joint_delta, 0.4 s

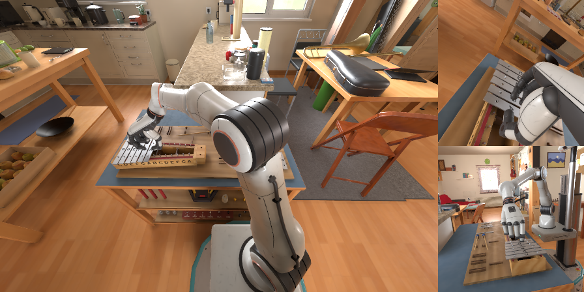R joints -38 23 87 20 63 -81, 473 487 819, -9 -2 -100, 6 100 -3, 14, tips 24 42 155, 25 92 156, 9 62 104, -14 58 90, -30 56 84. Torso joints 284. Base. Head 0 48. Camera 20 158 1348, 67 0 -74, 0 -100 0

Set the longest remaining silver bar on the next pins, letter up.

R499495486486519509499t500500500i500500500m500500501r500499504l501500500 B500500500 E501500
